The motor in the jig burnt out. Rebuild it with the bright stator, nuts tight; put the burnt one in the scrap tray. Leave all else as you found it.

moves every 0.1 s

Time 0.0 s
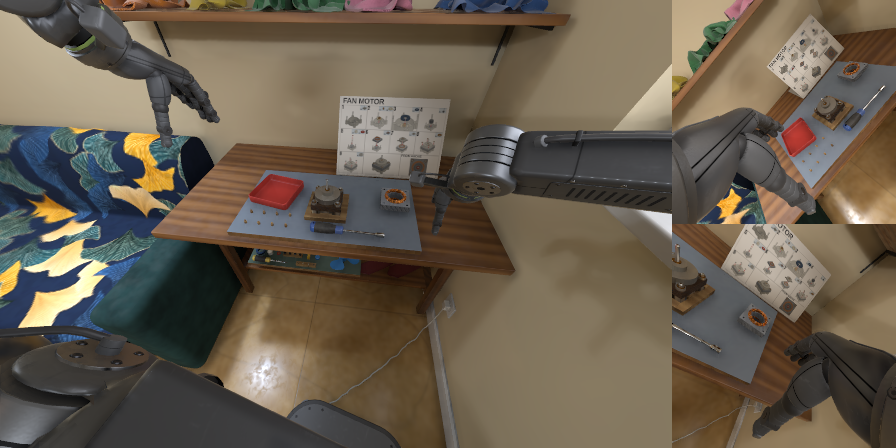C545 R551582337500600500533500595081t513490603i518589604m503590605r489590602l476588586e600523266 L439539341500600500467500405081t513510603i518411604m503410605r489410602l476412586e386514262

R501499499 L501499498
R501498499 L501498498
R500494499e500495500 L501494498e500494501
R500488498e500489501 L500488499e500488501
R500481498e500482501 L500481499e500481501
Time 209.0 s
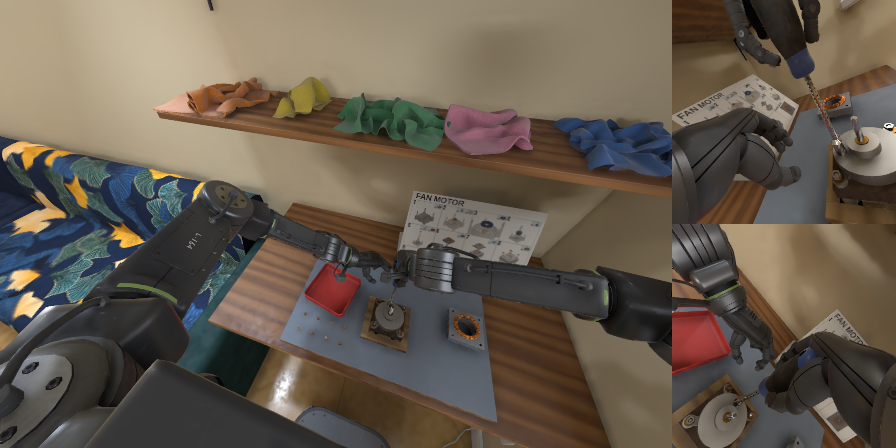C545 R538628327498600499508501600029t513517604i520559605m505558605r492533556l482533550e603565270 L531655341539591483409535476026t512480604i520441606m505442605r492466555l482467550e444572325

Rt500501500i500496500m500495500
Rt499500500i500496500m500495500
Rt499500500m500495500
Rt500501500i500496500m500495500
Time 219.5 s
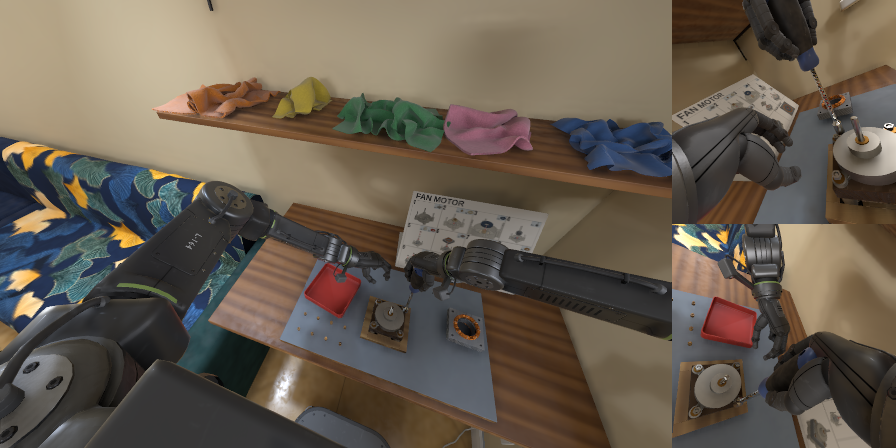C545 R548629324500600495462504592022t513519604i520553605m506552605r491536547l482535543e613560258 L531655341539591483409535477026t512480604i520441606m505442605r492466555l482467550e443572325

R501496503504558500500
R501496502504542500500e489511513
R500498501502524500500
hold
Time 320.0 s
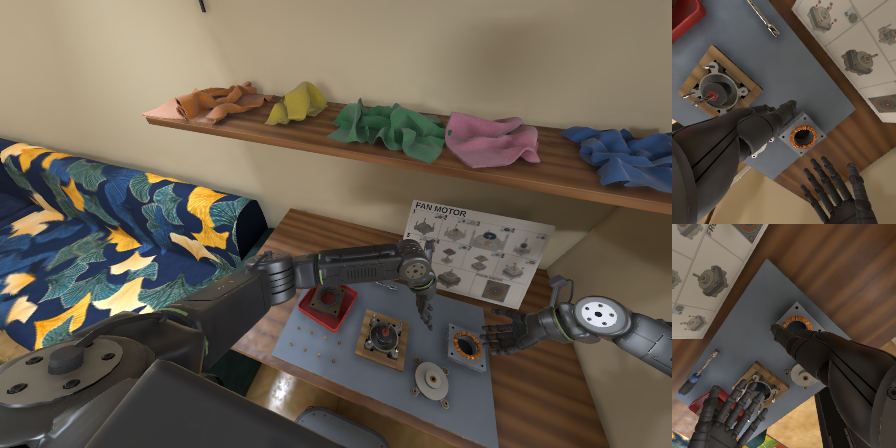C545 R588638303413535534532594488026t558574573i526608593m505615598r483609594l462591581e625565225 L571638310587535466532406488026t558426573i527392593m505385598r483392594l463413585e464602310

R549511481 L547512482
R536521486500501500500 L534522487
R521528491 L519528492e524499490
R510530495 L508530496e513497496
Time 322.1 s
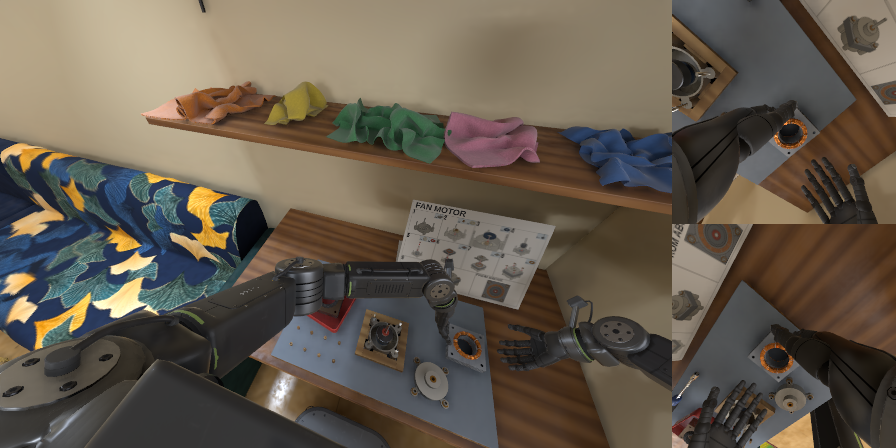C545 R600650299413534535532594488026t558574573i526608593m505615598r483609594l462591581e624570224 L583651306587535466532406488026t558426573i527392593m505385598r483391594l463413585e479601305

R496526501 L502526499e511501493
R496531501 L502530499e513505488
R495529501 L502529498e513506486
R495523500 L502523498
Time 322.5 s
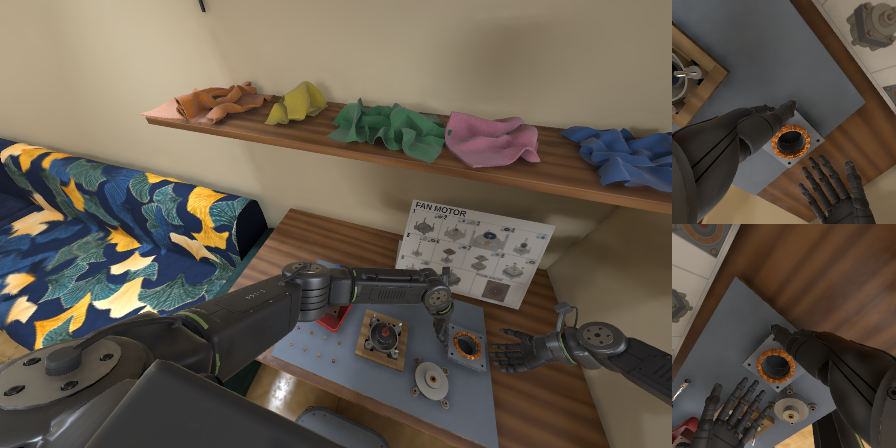C545 R599659300413534535532594488026t558574573i526608593m505615598r483609594l462591581e622574228 L584660306587534465532406488026t558426573i527392593m505385598r483391594l463413585e482602302

R496514500 L501514497
hold
hold
hold
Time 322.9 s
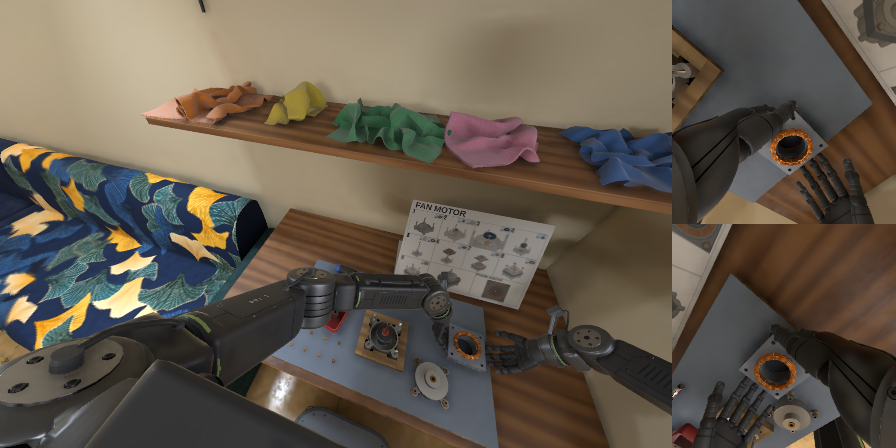C545 R599663300413534535532594488026t558574573i526608593m505615598r483609594l462591581e621577229 L585664305587535466532406488026t558426573i527392593m505385598r483391594l463413585e484603300

hold
R494499501 L503499498
R490499503 L507499496
R487499504 L509499495
R487499504 L510499495
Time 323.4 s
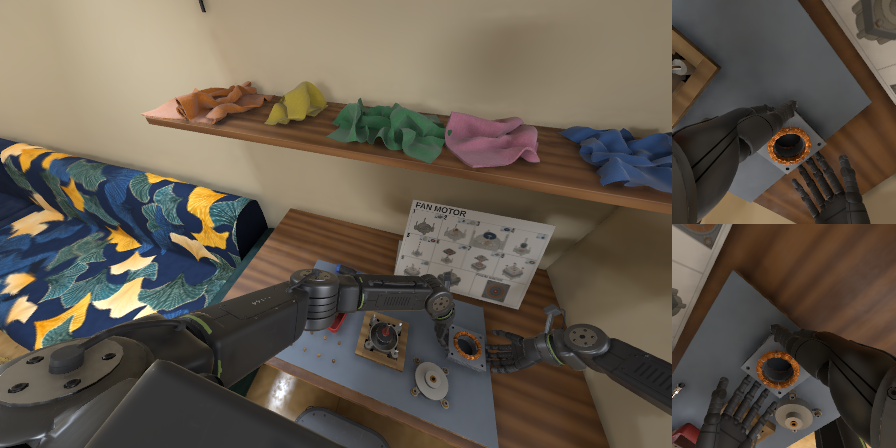C545 R597663301413535535532594487026t558574573i526608593m505617597r483609594l462591581e621577230 L586664305587535466533406488027t558426573i527392593m505383597r483391593l463413585e486602299

R487499504m500499500 L511499494
R487499504m500497502 L512499494m500504502
R488500504i500498502m499495503r500497502 L511499494m500505504
R488500504i500496503m499493505 L510499494i499504503m500508505r501505504
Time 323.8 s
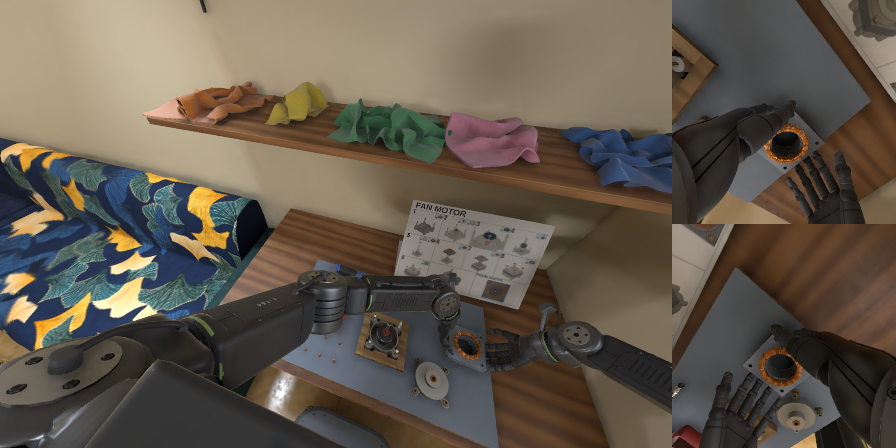C545 R596663302414537535535593487030t558574573i527612590m505621594r483613590l462591581e622576231 L589664305586538466536407487030t558426573i527388590m504379593r482387590l463413585e491601298

Ri500495504m499492506r500494504 Li500505504m500509507r501507505
Ri500493505m500490507r500493505 Li500507505m500511508r501508506
R491499503i500492505m500489508r500492506 L507498494i500508506m500512509r502510507l500498498
R491497502i500491506m500488509r500491507e499501504 L506496494i500509507m501514510r502511507l500498498
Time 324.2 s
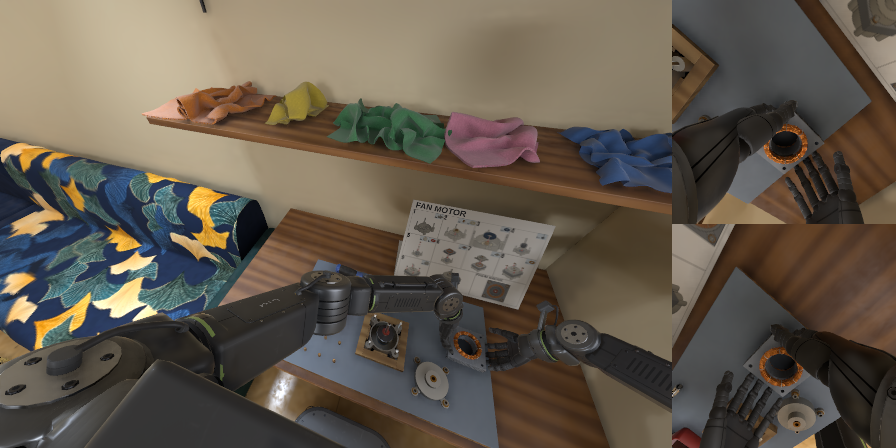C545 R595663302414538534536592486030t558574573i527612590m505621593r482613590l462591581e622576231 L589664305585539466537408487031t558426573i527388589m504379593r482386590l463413585e492600297

R490494502m500487510r500490507 L506493494i500510507m501515510r502511508l500498498
R490491502i500491506m500486510r501490507 L507490494i500511508m501516511r502512508
R490488503i500490507m499485510r501489508 L507487494m501517511r502513509l499495496
R489485502i500489508m499483511r501488508 L506483493i499512508m500518512r502514509l499498498
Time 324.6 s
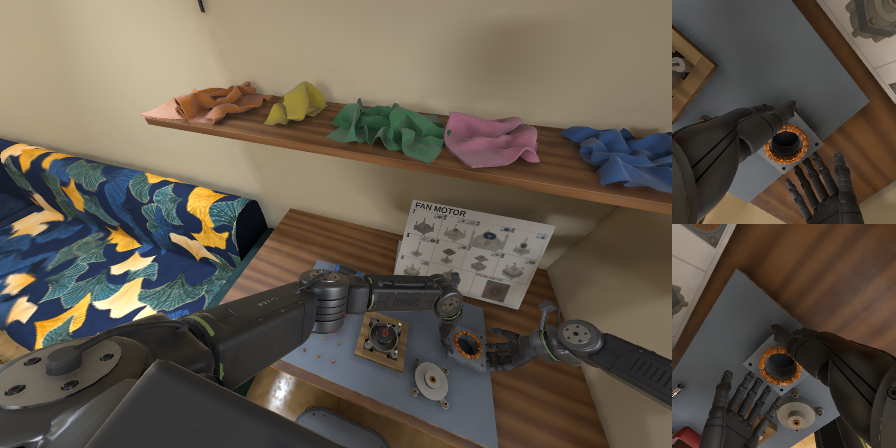C545 R595662301414538534536592486030t558574573i527612590m505621594r482613591l462591581e621574230 L588663304585539466537408487030t558426573i527389590m505379594r483387590l463413585e490600298

R488480502i500488508m499482511r501487508 L505478493m500519512r501515510l499498498
R488476502i500487508m500481512r501487508 L505473493i498512508m499520512r501516510l499498498
R486469503i500486508m500480512r501486508 L504466493i498513508m499520512r501516510l499498498
R482464504 L501461493m499521512r501516510
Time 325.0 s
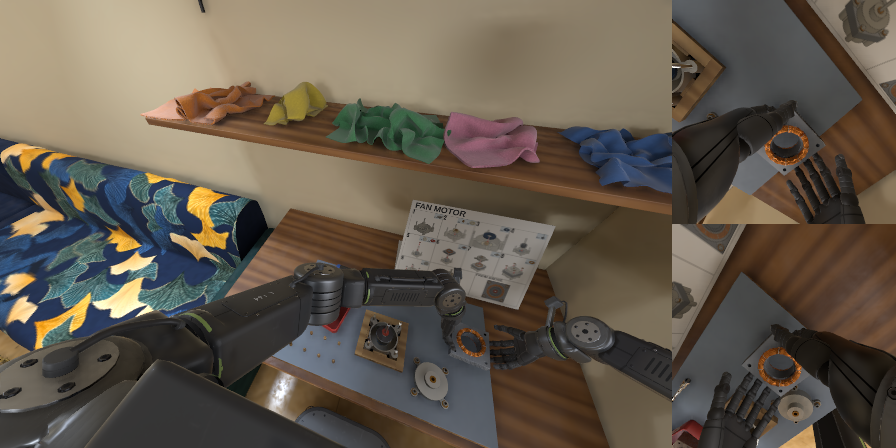C545 R595656301415539535536592486028t558574573i527610591m505619595r483611592l462591581e623571228 L588657305585540466537408486028t558426573i527390592m505381595r483389592l463413585e487599301

R470464506i500487508m499480512r500487508 L490461495m499521512r501517509e478495520
R456467507i500487508m499480511r500487508 L477464496i498512507m499521512r501517509l500498498e466497523
R443471508m499479512 L465469498i498512507m499522512l500498498e456499524
R436473509r501486508 L457472498497501493500i498512507r502516509l500498498e450501521
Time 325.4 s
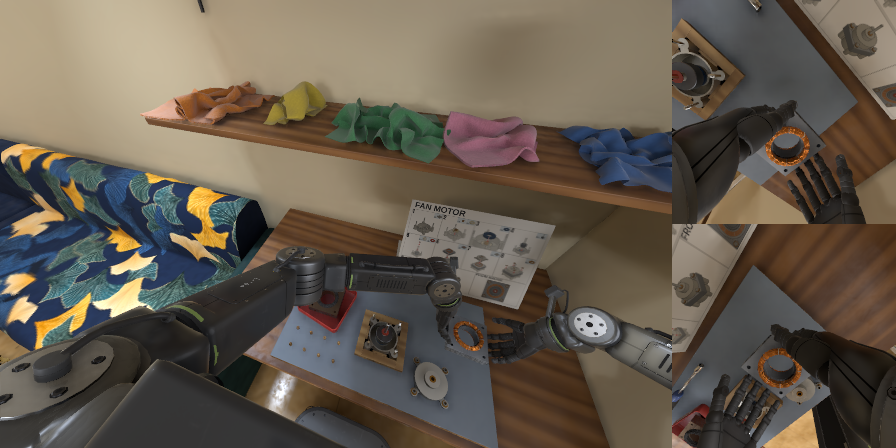C545 R587646302415540534537592486028t558574573i527609592m505618596r482610593l462591581e624566226 L580646306585540467538409486027t558427573i527392593m504383597r482391593l463413585e477596309

R433475509i500486508m499478512r501486508 L455473499m500522511r502516509l499495496e448501518
R432476509 L454474498l499498498e448500515
R432476509m499477512r501486508 L455474498m500523511l499495496e448498512
R432476508 L455475498l499498498
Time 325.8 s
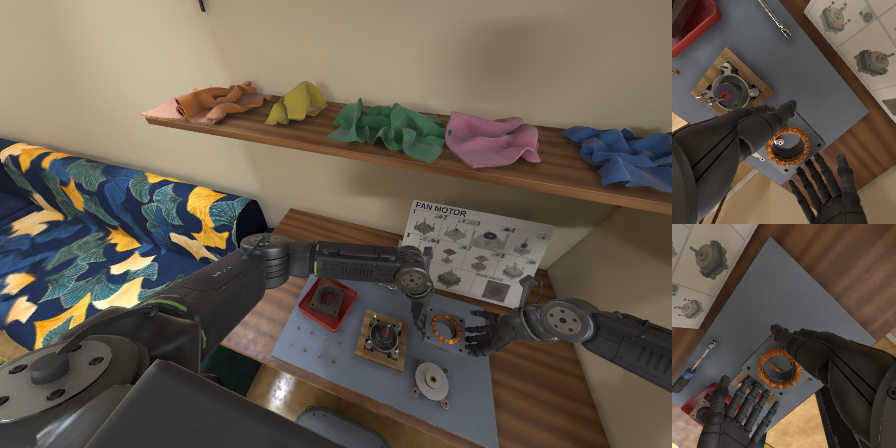C545 R570639304415540534537592485027t558574573i527609592m505618597r483610593l462591581e624564230 L563639307585540467538408485026t558427573i527392593m505383597r482391593l463412585e459594316

R432477509m499477512r501485508e493495532 L455476499497500493500
R433479509503499507500m499476512 L456478499l499498498
R435484508503498507500 L458483498497498493500m500523512
R438489508503497507500i500486508m499476512r501485509 L461488497497497493500
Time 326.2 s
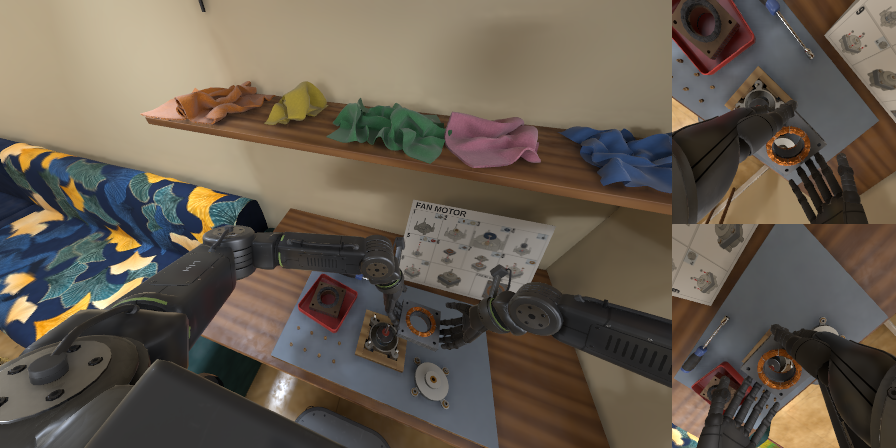C545 R555634306415540534538592485027t558574573i527608592m505617597r483609593l462591581e622561240 L548634309585540467538409485026t558427573i527392593m505383597r482391593l463412585e442592318

R441495508503496507500m499475512 L464495497497496493500m500524512
R446500507502496507500 L469500496497497493500r502516509
R457510506i499486508 L480510496497497493500m500525512
R469519504503498507500 L492519495e485509490
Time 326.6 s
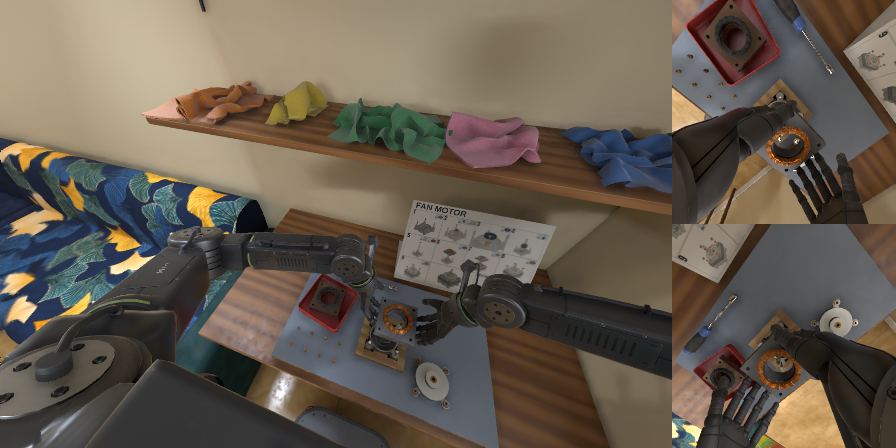C545 R540634307413540529538591487026t558574573i527608593m505617597r483609594l462591581e618563250 L532634310586541470539409487026t558427573i527392593m505383597r482391593l462412585e429591315

R478527503m499475512r501485508 L502527494i498512506
R484531502 L508531493m500526513
R486531502i500486507e490522510 L510531492
R487527501m499474512 L511526493
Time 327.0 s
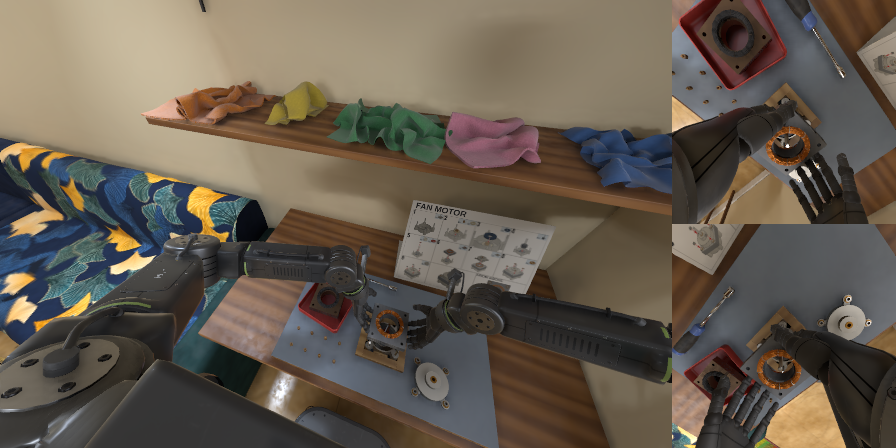C545 R538644308413540528538592488026t558574573i527608593m505616597r482609594l462591581e615569253 L530644311587541471539409488026t558427573i527392592m505383597r482391593l462412585e427594313

R487517501 L510517493m500527513l500498498
Ri500487507r501485507 Ll500498498
Lm500527513l500498498
Rr501486507 Li499511507m500527513
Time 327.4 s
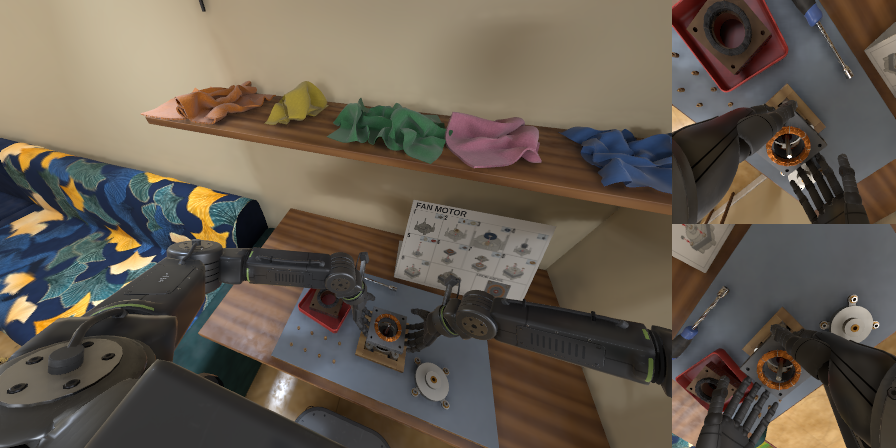C545 R538649308413540529538592488025t558574573i527607593m505616598r482608594l462591581e614571254 L530649311587541471539409488026t558427573i527393593m505383597r482391594l463412585e428596312

Ri500489506 Lm500528512
Rm500475511r501487507 L512496493
R486498502502501506500 Li498510506
R486498502i500489506r501488507 L512497493497500492500i498510506r502515508
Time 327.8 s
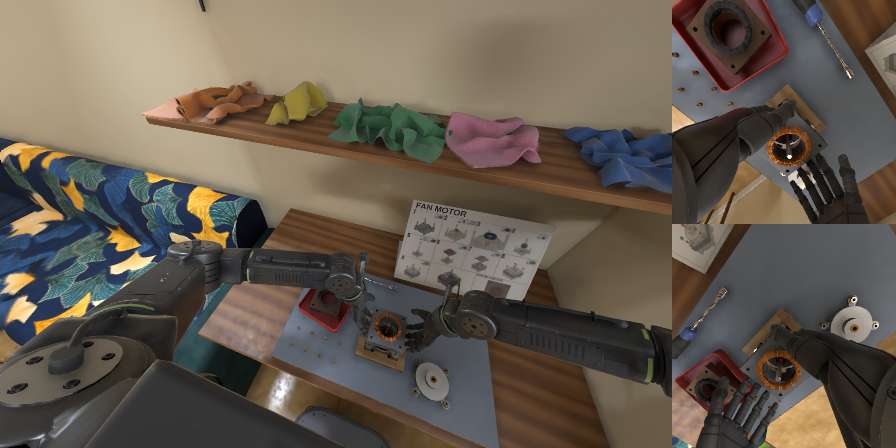C545 R538649308413540529538592487025t558574573i527607593m505615598r482608594l462591581e614571254 L530649311587541471539409488025t558427573i527393593m505384598r483392594l463412585e428596312

R486499502501501506500i500490506 L512498493
R487501501 L512500493
R487502501 L512501493i498509506m499527512r502515507
R487503501m499474512 L511502493
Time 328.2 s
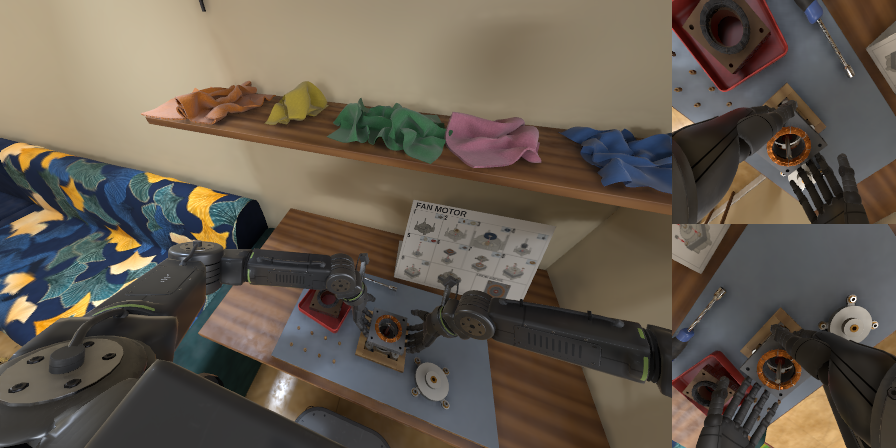C545 R538650307414541529539591486026t558574573i527608593m505616597r483609594l462591581e614571255 L530651311587540470538408488025t558427573i527393593m505384598r483392594l463412585e428597311

R486503502 L511502493
R486503502r501487507 L511502493i498509505r502514507
R487503502 L512502493
R487500502i499490506 Lr503513507
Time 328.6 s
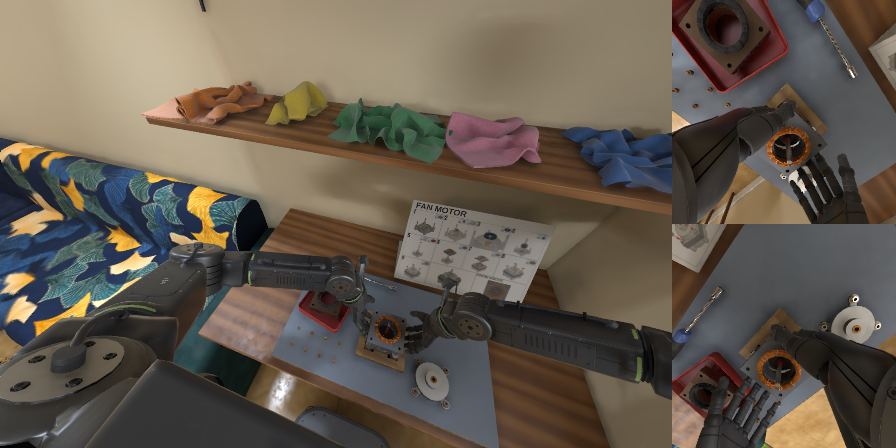C545 R538652308413541529539591486026t558574573i527608593m505616597r483608594l462591581e613572255 L530653311587540470538408488025t558427573i526393593m504384598r482393594l463412585e428597311

Rr501488507 Ll499498498
Rm499474513 Ll499498498
Li499508504r502512507l499498498
Lm500527513
R487498501m499473513 L511497493
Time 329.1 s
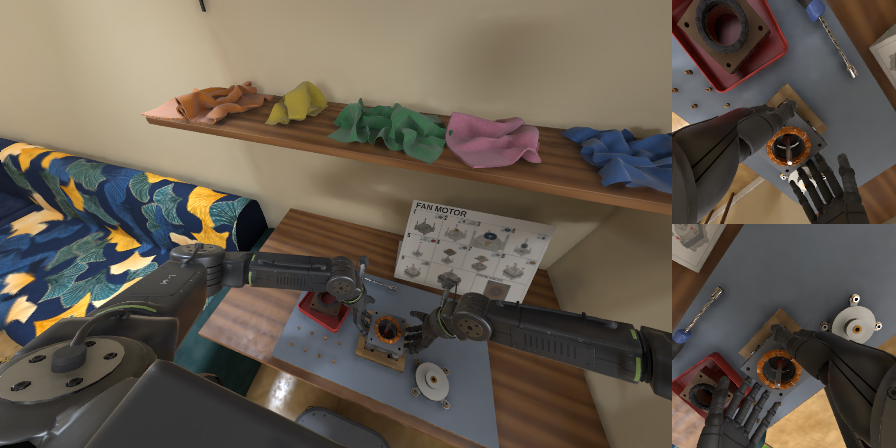C545 R538652308413541529539591486026t558574573i527608593m505617597r483609594l462591581e613573255 L530653311587540470538408488026t558427573i527393593m504384597r483392594l463412585e429598311

R487504501i500490505 L511502493m500528513
R487510501m499472512 L511509493
R487515502 L511513493m500529513
R487515502 L511514493498500493500
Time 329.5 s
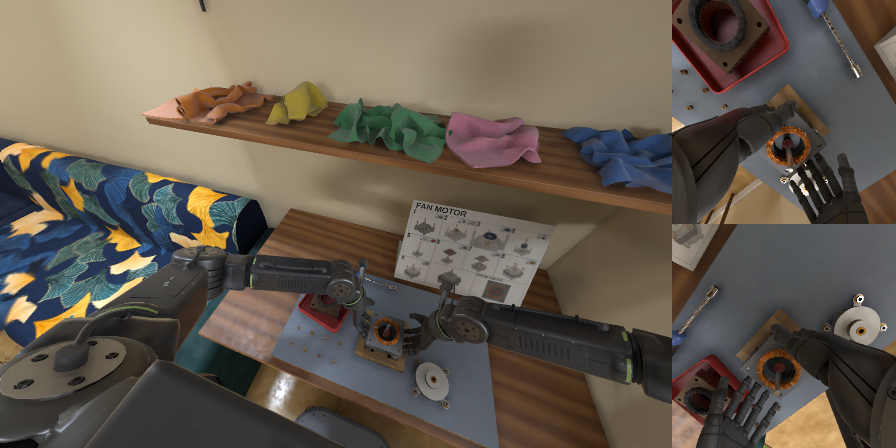C545 R538656308413541529539591486026t558574573i527607593m505616598r482608594l462591581e612575255 L530657311587540470538408488026t558427573i527392592m505383597r483391593l463412585e429599310

R487513502 L511512493m500530513
R487509501 L510509493
R490504500 L507504494
R493500499i500492505 L504500495i498508505
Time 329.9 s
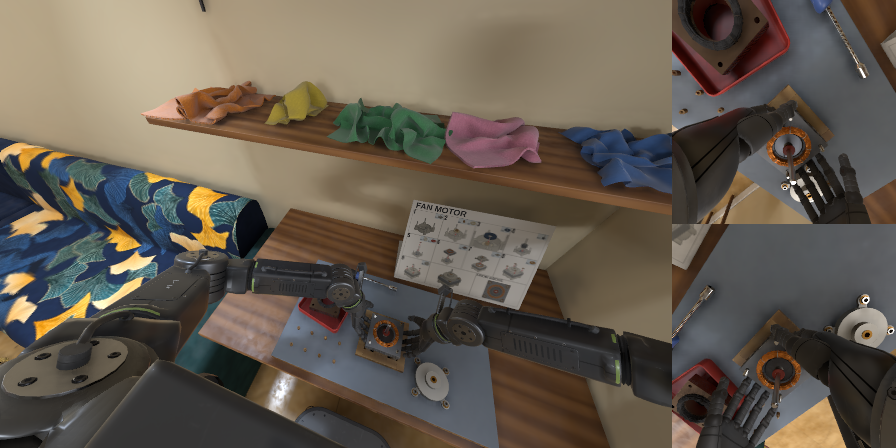C545 R539660308413541529538591486024t558574573i527606594m505615598r482607595l462591581e611577256 L530660311587540470538408488025t558427573i527394593m505385598r483393595l463412585e429601309

R497499498e501503497 L501498497i498507505m499530512r502512507
R499498497i500494504r501491505 L499497498e494499499
R501497497i500496503 L498497498i499504503m499526510r502509505
R501497497i500498502m500479509r501495503 L497496498i499502502r502506503
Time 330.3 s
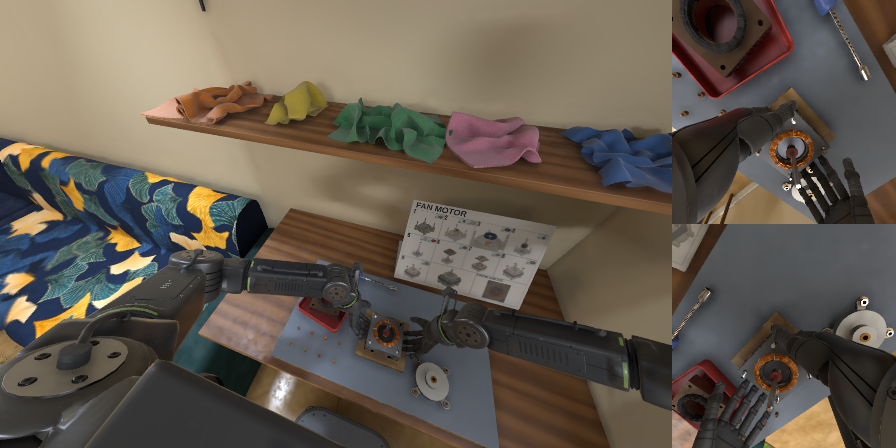C545 R540660307412538529536592487019t558574573i527602597m504609602r483602598l462591581e612577254 L528660311588537470536407489019t558427573i526398597m505391602r484398598l463412585e427600309

R501497497i500500501m500481508r501497501 L497497499i500499500m500521508r501503502
R500498497i500503498m500484507r501500500 L498497499i500496498m500518507r500501500l500498498
R499498498i500506496m500487506r500502498 Li501495496m500514506r499498499l500498498
Ri500505496m500490504r499507496 Li501495496m500511505r498493496l499498498
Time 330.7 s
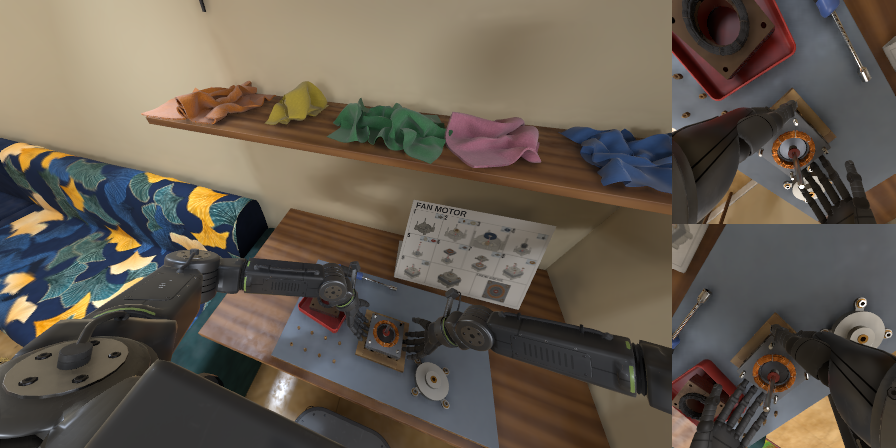C545 R541660306412537530535593487020t558574573i527605595m505606604r484602598l462591581e613577253 L527660311588536470534407490019t558427573i526395595m505395604r484399599l463412585e426599309

Ri500504497m500493503r499507496 L501498498m500508504r498492495l499498498
Rm500495502r499506497 Lm500506503
Rm499496502 Lm500504502r500497497
Rm499498501r500501499 Lm499502501
R499496499m499499500 L501495498m499501500
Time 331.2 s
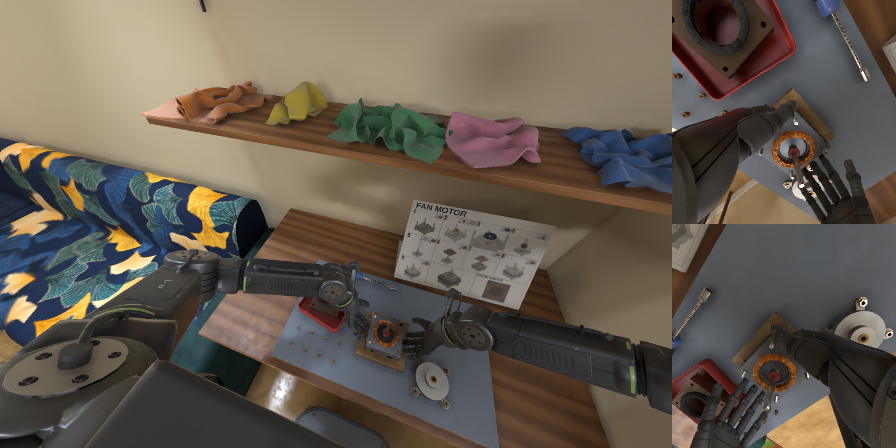C545 R541660306412536530534593488022t558574573i527608593m505608603r483609594l462591581e613577253 L527660312589535470533406490021t558427573i527392593m505393604r483392594l463412585e426599309

R500490499m499500500 L500490499m499499499
R502480498m499501499 L497480500m500498499
R504470497m500503499 L494469501m500497499
R507459496m501505497 L490457502m500496498
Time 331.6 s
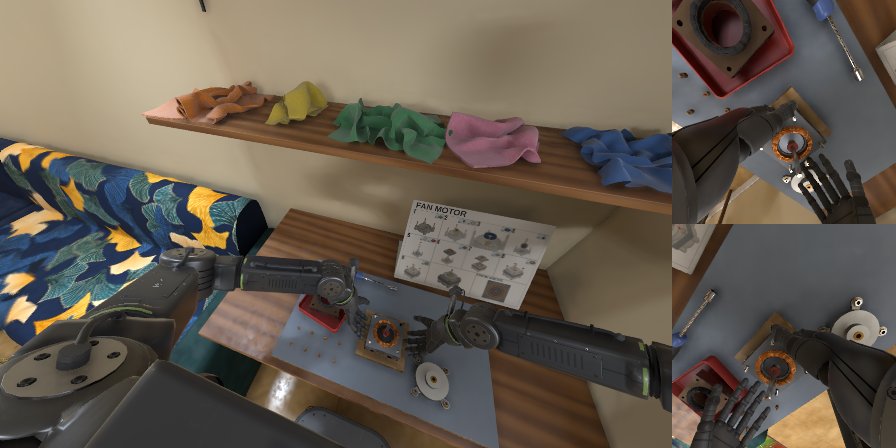C545 R542655306411536530533593488023t558574573i527608593m504609602r483609594l462591581e615574251 L526655312589534470533406490023t558427573i527392593m504390602r483392593l463412585e424598309

R510447495m501506496e516470481 L488445503m500495497l500498498
R515444493e517468476 L489443502502503499500m500496497l500498498
R521448490 L494449499505507499500l500498498
R531462485 L503465494511516499500e503482512
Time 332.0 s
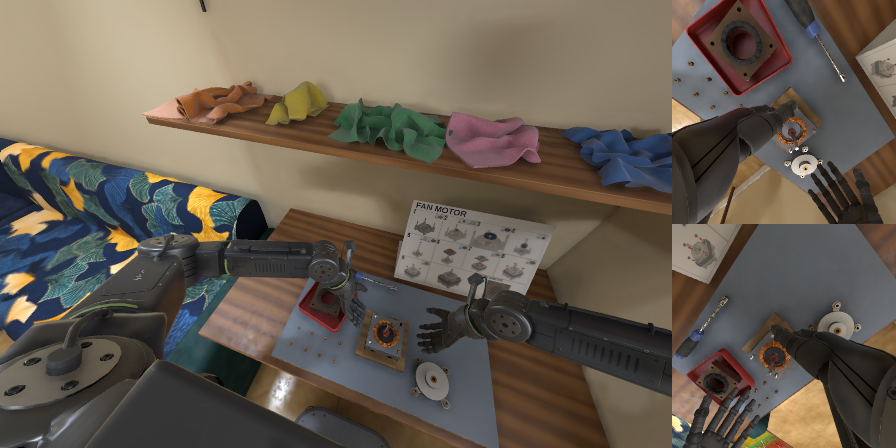C545 R547638305412536530534593488025t558574573i527608593m505615598r483609594l462591581e621565244 L523638313588534469532406487025t558427573i527392593m504385599r483392593l463412585e419590312

R544478479 L514480488518526500500m500499499
R556492474501500501500 L524494483526536500500
R563501470 L530502479531542500500
R564505469 L533505477534546499500
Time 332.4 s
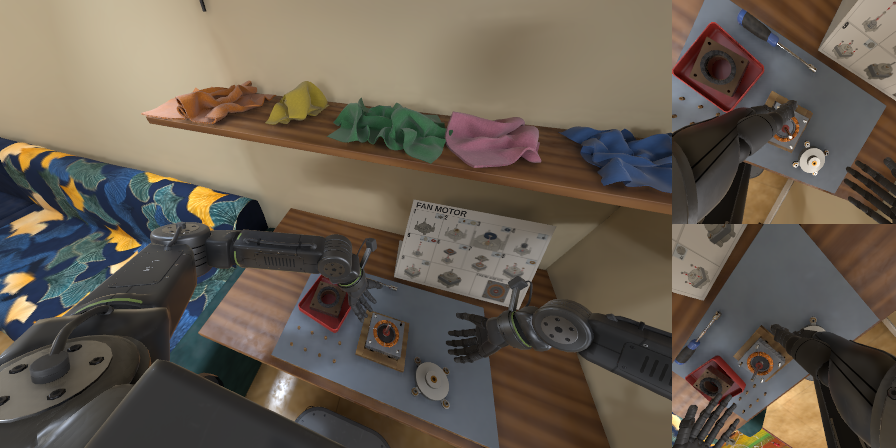C545 R563633298412535531533594488026t558574573i527608593m505615598r483609594l462591581e625562227 L529634308574545450522413455026t558427573i527392593m504385598r483392593l463412585e426587316

R562505470 L534506476535547499500e548496514
R553504474 L534507475535547499500e551493513
R542504479 L533507474535547499500e553491511
R527502486 L533507473535547499500e554490508
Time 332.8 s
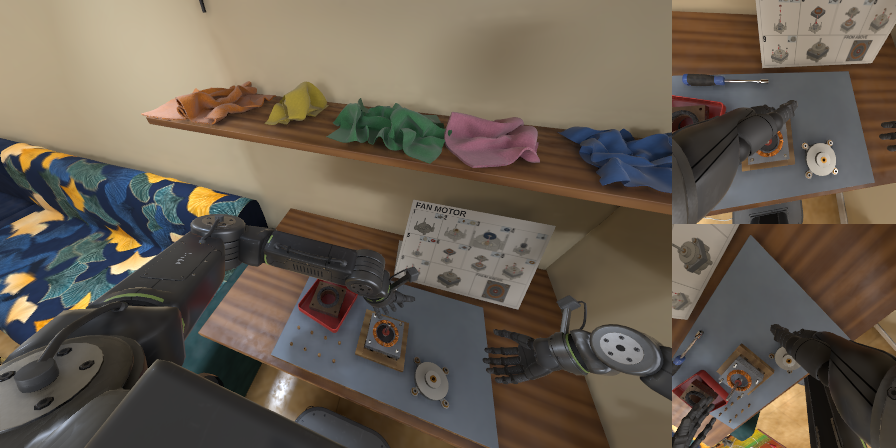C545 R581635289411535531533594489026t558574573i527608593m505615598r483609594l462591581e626561213 L539637300544567440487438422026t558427573i527392593m504385598r483392593l463412585e442586321

R514501492 L533507473535547499500
R505500497501500500500 L533507472535547499500
L533507471535547499500
L532507470535547499500e557485495
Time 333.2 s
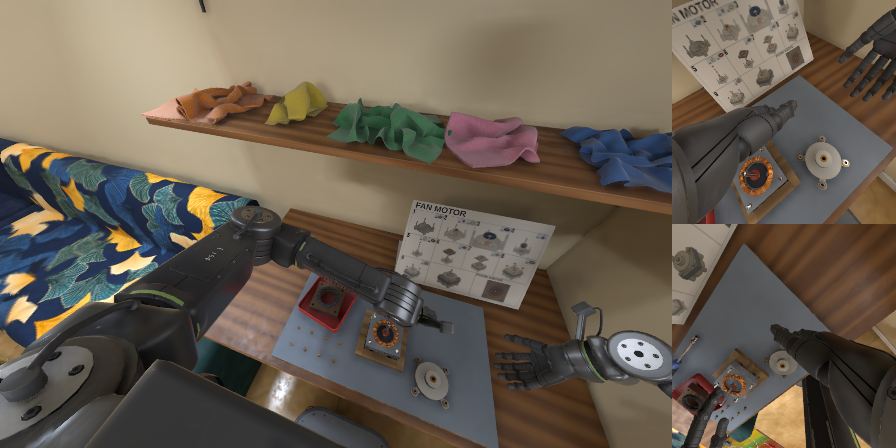C545 R585635287411534531533594489026t558574573i527608593m505615598r483609594l462591581e625561210 L549641292515588455444470423026t558427573i527392593m504385598r483392593l463412585e459583322

R498499499500500500500 L532508469535547499500e557483492
L529510471533544499500e553484489
L525514475529538499500e545490487
L517522481522529499500e530505486
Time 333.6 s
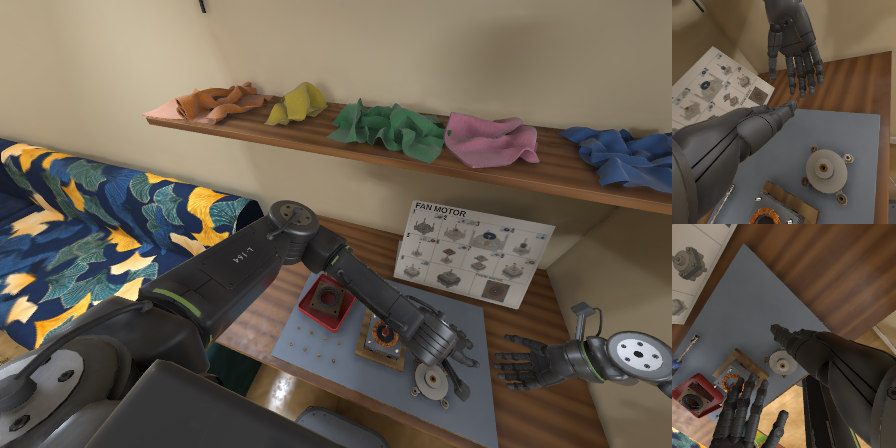C545 R585636287411534531532594489026t558574573i527608593m505615598r483609594l462591581e625561211 L559645284500599487412494454026t558427573i527392593m504385598r483392593l463412585e477578319

L510533488514519499500e515524484
L504539494e504532485
L500538497e498533486
R499499500 L499528499e496526489
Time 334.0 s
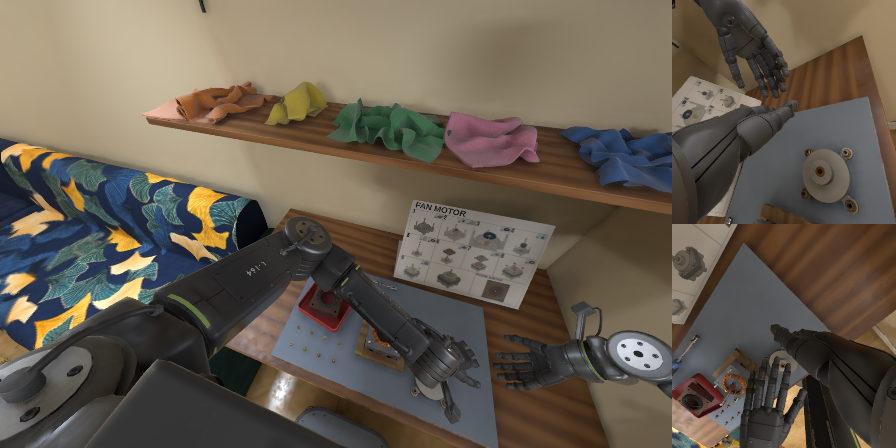C545 R585635287411534531532594489026t558574573i527608593m505615598r483609594l462591581e625561211 L562656281499600499405499469026t558427573i527392593m504385598r483392593l463412585e480586315

L499516499e496517493
L499507499500500500500
hold
hold
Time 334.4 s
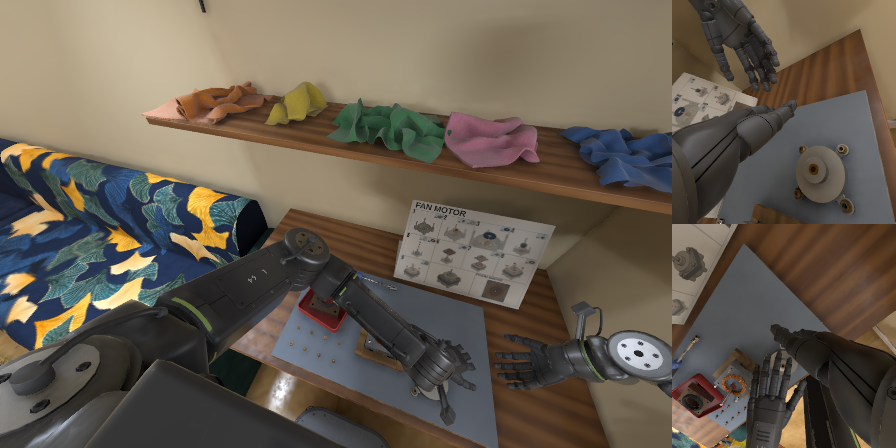C545 R585635288411534531532594489026t558574573i527608593m505615598r483609594l462591581e625561211 L562660281499600500405499469026t558427573i527392593m504385598r483392593l463412585e479590313

hold
L499499500
R499499501 L499499502 B498500500
R501499504 L501499504 B496500500
R502499507 L502499507 B493501500
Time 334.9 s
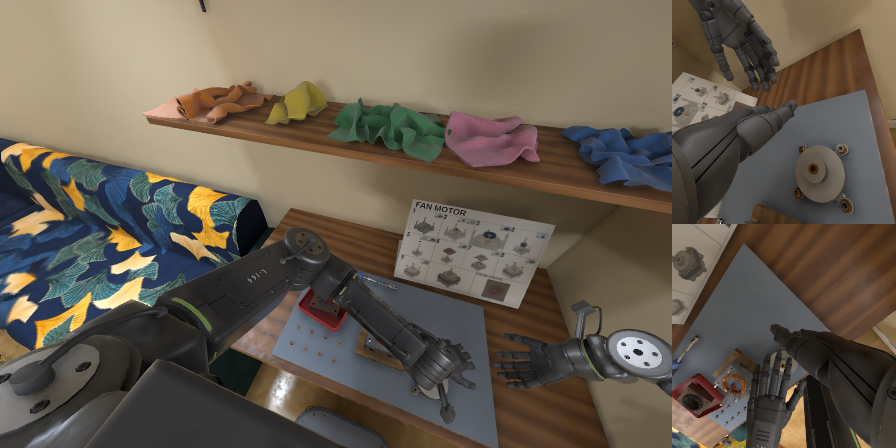C545 R585635288411534531532594489026t558574573i527608593m505615598r483609594l462591581e625561211 L562660282499600499405499469026t558427573i527392593m504385598r483392593l463412585e479590313

R503499510 L503499510 B490501500
R504499512 L504499513 B487501500
R505499514 L505499515 B486501500
R507499515 L507499516 B485502500
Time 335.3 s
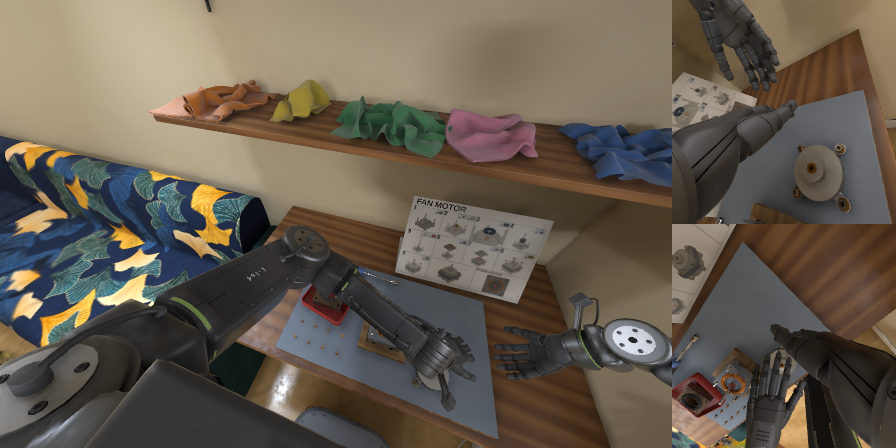C545 R587635293411534531532594489026t558574573i527608593m505615598r483609594l462591581e626561215 L564660286499600500405499469026t558427573i527392593m504385598r483392593l463412585e480589314

R506499517 L507499517 B485502500
R506499517 L506499516 B486501500
R505499515 L505499514 B488501500
R505499512 L505499512 B491501500
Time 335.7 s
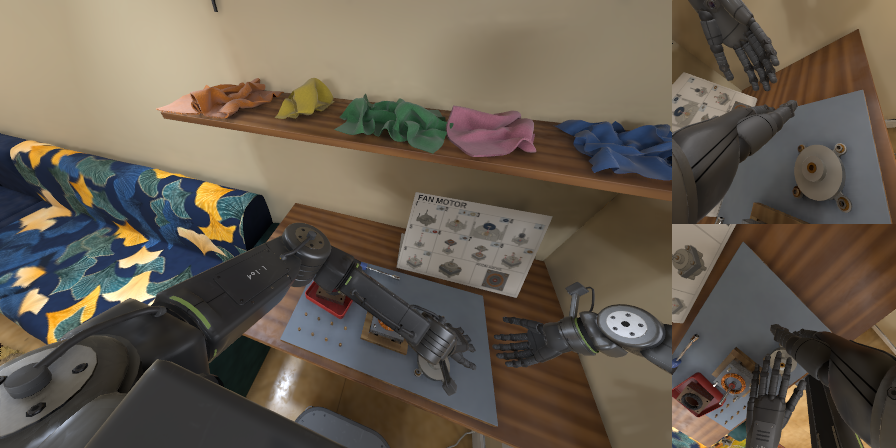C545 R590635298411534531532594489026t558574573i527608593m505615598r483609594l462591581e626562220 L566660292499600500405499469026t558427573i527392593m504385598r483392593l463412585e480587314

R503500509 L504499509 B493501500
hold
hold
hold
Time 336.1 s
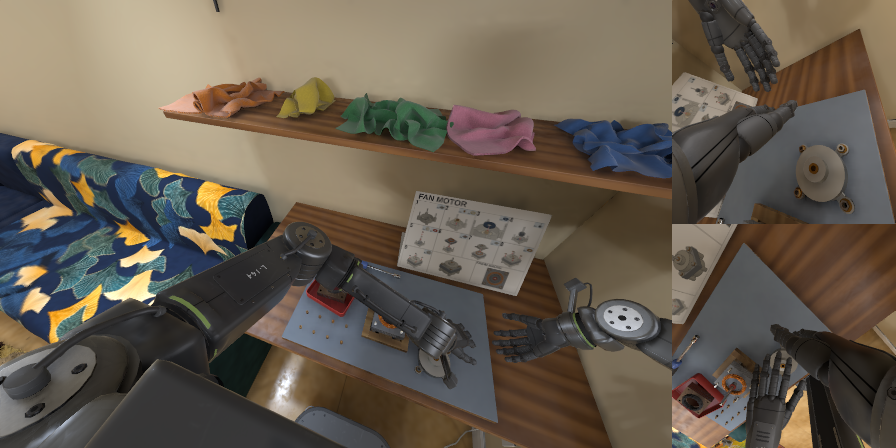C545 R590635300411534531532594489026t558574573i527608593m505615598r483609594l462591581e625562221 L567660293499600499405499469026t558427573i527392593m504385598r483392593l463412585e480587314

R499499500 L499500500
hold
hold
Ll499496497
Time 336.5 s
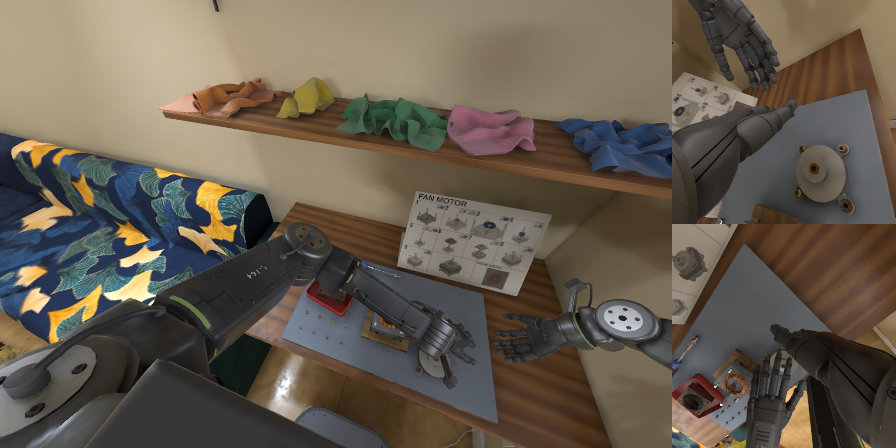C545 R590635300411534531532594489026t558574573i527608593m505615598r483609594l462591581e625562221 L567660293499600500405499469026t558427573i527392593m504385598r483392593l463412585e480587314

Lt503508505i499502502m500501501r500501501
Lt502533521i497508507m501508504r501517507l500503500
Lt483560531i495513509m501517506r506557502l508530504
Lt457573526i495515509m501519506r508570477l518554487
